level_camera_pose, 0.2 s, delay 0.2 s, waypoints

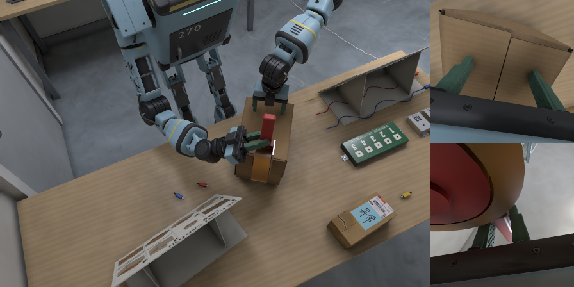R 104 852 530, 84 -53 -12, 20 9 98, 22. L 141 998 742, 0 100 0, 98 0 -20, 86. Base. Camera 1958, -4 85 52, 100 5 0
R526713382584447488520509598022 L535750435500600500598500480086 B500500500

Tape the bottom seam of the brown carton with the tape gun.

R527703385583447487519505598000 L535751436500600501598500480086 B500501500
